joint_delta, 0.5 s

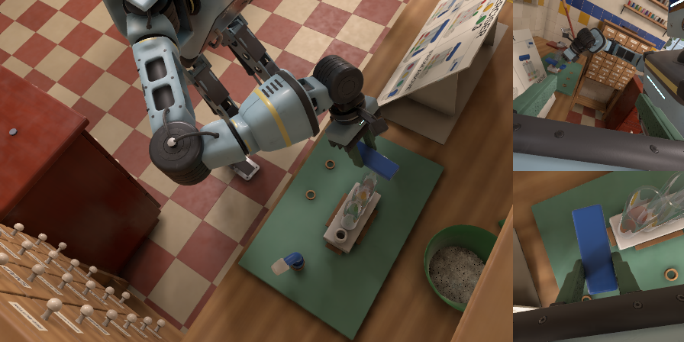R joints 115 44 -82 110 -117 87 70, 577 -202 900, 43 -4 -90, -8 -100 0, 37. L joints 58 40 18 115 -51 89 -22, 404 265 1110, 4 -100 -7, -98 -5 18, 110. Torso joints 354. Base. Camera 684 -595 1674, -32 27 -91, 80 59 -11

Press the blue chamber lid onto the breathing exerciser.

R590477529454574591533490 L505502499500501499503500 T497 B500500500
